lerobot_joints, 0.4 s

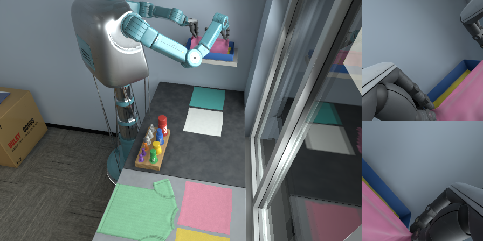R joints 49 28 -20 84 46 -68 -22, 625 -247 507, 35 -2 -94, 76 59 27, 0, tips 12 39 125, 21 45 124, 3 48 125. L joints 74 -9 -80 82 16 -102 104, 503 -109 506, 34 -13 -93, -88 -39 -27, 0, tips 15 -36 125, 21 -49 125, 4 -47 124. Torso joints 557. Base. Camera -527 -1274 1193, 46 57 -68, 79 -61 2
{"right_j1.pos": 48.6, "right_j2.pos": 27.7, "right_j3.pos": -19.8, "right_j4.pos": 84.3, "right_j5.pos": 46.1, "right_j6.pos": -68.3, "right_j7.pos": -22.3, "right_grip.pos": 0, "right_thumb_x.pos": 12.1, "right_thumb_y.pos": 38.9, "right_thumb_z.pos": 124.7, "right_index_x.pos": 21.4, "right_index_y.pos": 45.1, "right_index_z.pos": 123.9, "right_middle_x.pos": 3.1, "right_middle_y.pos": 47.6, "right_middle_z.pos": 125.1, "left_j1.pos": 73.7, "left_j2.pos": -9.4, "left_j3.pos": -80.0, "left_j4.pos": 82.2, "left_j5.pos": 16.2, "left_j6.pos": -102.2, "left_j7.pos": 103.9, "left_grip.pos": 0, "left_thumb_x.pos": 15.0, "left_thumb_y.pos": -35.9, "left_thumb_z.pos": 124.6, "left_index_x.pos": 20.6, "left_index_y.pos": -48.9, "left_index_z.pos": 125.2, "left_middle_x.pos": 4.2, "left_middle_y.pos": -47.1, "left_middle_z.pos": 124.5, "t1.pos": 556.9, "forward.pos": 0.0, "left.pos": 0.0, "turn_left.pos": 0.0}

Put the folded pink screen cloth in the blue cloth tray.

{"right_j1.pos": 46.9, "right_j2.pos": 26.2, "right_j3.pos": -20.5, "right_j4.pos": 81.2, "right_j5.pos": 45.3, "right_j6.pos": -64.0, "right_j7.pos": -24.3, "right_grip.pos": 0, "right_thumb_x.pos": 18.3, "right_thumb_y.pos": 68.3, "right_thumb_z.pos": 111.1, "right_index_x.pos": 18.6, "right_index_y.pos": 29.6, "right_index_z.pos": 116.2, "right_middle_x.pos": 4.8, "right_middle_y.pos": 38.5, "right_middle_z.pos": 120.2, "left_j1.pos": 75.2, "left_j2.pos": -7.9, "left_j3.pos": -86.3, "left_j4.pos": 81.0, "left_j5.pos": 19.3, "left_j6.pos": -97.9, "left_j7.pos": 109.0, "left_grip.pos": 0, "left_thumb_x.pos": 16.0, "left_thumb_y.pos": -50.5, "left_thumb_z.pos": 119.8, "left_index_x.pos": 19.6, "left_index_y.pos": -38.3, "left_index_z.pos": 120.7, "left_middle_x.pos": 4.6, "left_middle_y.pos": -43.7, "left_middle_z.pos": 122.7, "t1.pos": 557.7, "forward.pos": -0.2, "left.pos": 0.1, "turn_left.pos": 0.0}
